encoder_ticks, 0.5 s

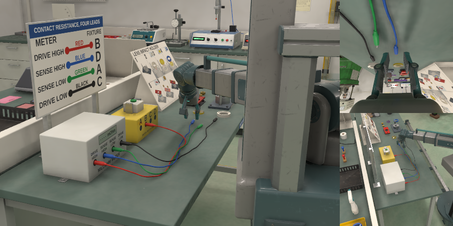R joints -42 87 83 84 -24 -67 53, 632 410 43, 51 -4 -86, 9 100 0, 34. Torso joints 603. Base. Camera -887 225 530, 94 17 -30, 18 -98 0
1569,3036,83,84,1771,1291,2652,34,603,0,0,2048

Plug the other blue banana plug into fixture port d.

1579,3013,89,90,1768,1316,2656,34,603,0,0,2048
